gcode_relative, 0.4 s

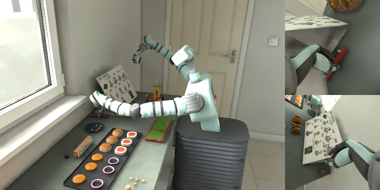R 613 -340 1089, 1 0 -100, 70 71 0, 13, tips 13 27 104, 18 53 105, 3 53 105. L 741 151 814, 28 -1 -96, 0 100 -1, 14, tips 13 -27 104, 18 -54 105, 3 -54 105. Base. Camera 74 1483 1531, 24 -90 -36, -96 -26 1

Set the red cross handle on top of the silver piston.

T1 G91 G1 X0.4 Y0.2 Z-0.2 A0.0 B0.0 C0.0 S13.3
T2 G91 G1 X-0.7 Y-0.1 Z15.6 A0.0 B0.0 C0.0 S0.0
T2 M100 (index) -0.8 1.0 -1.1
T2 M100 (middle) 0.7 0.5 -0.9
